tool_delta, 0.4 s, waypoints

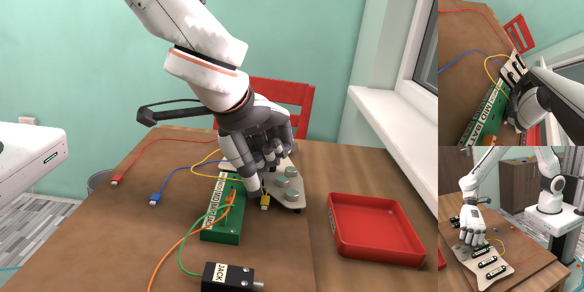R 92 318 550, 37 93 -7, 21 -1 98, 0, tips 25 55 155, 27 75 158, 9 62 105, -14 57 94, -31 55 84. Base. Camera 1106, 2 40 92, 100 -6 0

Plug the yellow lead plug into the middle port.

R500500500t500506497i501493497m500500497r500500497l501500497 B500500500
